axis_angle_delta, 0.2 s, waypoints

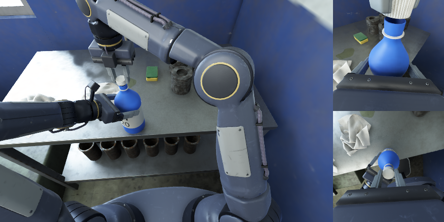R 458 113 281, 0 0 -100, -17 -99 0, 33. L 456 115 153, 52 -69 -50, -79 -61 1, 99. Camera 47 -4 639, 60 -5 -80, -7 -100 0

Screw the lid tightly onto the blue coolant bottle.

right position: 0.0 0.0 -1.2; gripper: 2.2
left position: 0.0 0.0 0.0; rotation: 0.28 -0.33 0.90 0.1; gripper: 8.7
